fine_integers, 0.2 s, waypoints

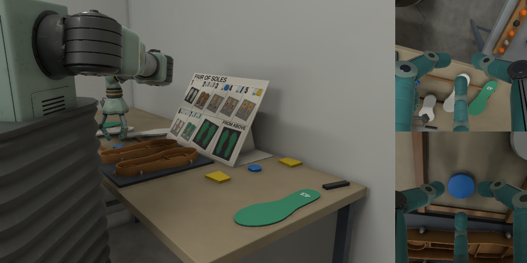R 574 3 847, 0 0 -100, 44 -90 0, 45, tips 0 -31 146, 26 15 146, -26 15 147. L 439 299 1046, 1 0 -100, -7 100 0, 29, tips 0 23 146, 20 -11 147, -19 -11 147. Base. Camera -524 -519 1176, 95 19 -26, 19 -98 -1
57427,299,84667,30564,7084,-43,4533,0,-3134,14632,2639,1495,14619,-2634,1502,14653,43936,29948,104610,-1050,31349,-50,2948,0,2295,14647,1990,-1126,14673,-1931,-1140,14670,0,0,0

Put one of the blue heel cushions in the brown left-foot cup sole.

57392,265,82214,30562,7085,-55,4564,0,-3120,14605,2676,1503,14629,-2678,1509,14603,43976,29951,104566,-1050,31351,-34,3000,0,2307,14703,2028,-1134,14685,-1957,-1168,14683,-1,2,4
